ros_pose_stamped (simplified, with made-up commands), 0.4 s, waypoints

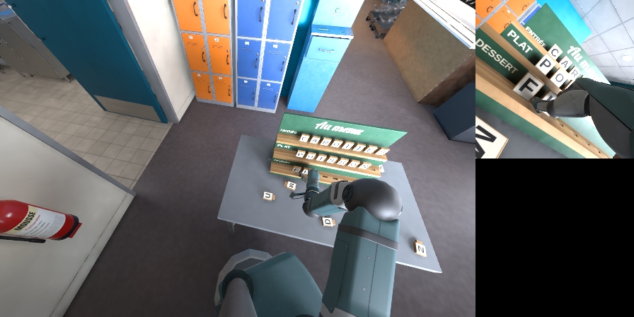R 464 474 48, 41 48 -77, 53 56 63, 0, tips 58 41 116, 21 42 64, 4 51 122. Base. Head 70 58. Camera -36 238 828, 18 50 -84, 94 -34 0
pose: {position: {x: 0.4639, y: 0.4735, z: 0.0477}, orientation: {x: 0.342, y: 0.877, z: 0.318, w: 0.112}}
gripper: {position: 0.0000}
thumb: {thumb_x: 0.0578, thumb_y: 0.0413, thumb_z: 0.1162}
index: {index_x: 0.0205, index_y: 0.0418, index_z: 0.0639}
middle: {middle_x: 0.0043, middle_y: 0.0513, middle_z: 0.1224}
base: {forward: 0.0000, left: 0.0000, turn_left: 0.000}
head: {pan: 1.220, tilt: 1.005}

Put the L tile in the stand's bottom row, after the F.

pose: {position: {x: 0.4626, y: 0.4474, z: 0.0538}, orientation: {x: 0.393, y: 0.865, z: 0.305, w: 0.058}}
gripper: {position: 0.0003}
thumb: {thumb_x: 0.0580, thumb_y: 0.0417, thumb_z: 0.1158}
index: {index_x: 0.0205, index_y: 0.0418, index_z: 0.0640}
middle: {middle_x: 0.0041, middle_y: 0.0509, middle_z: 0.1223}
head: {pan: 1.218, tilt: 1.005}
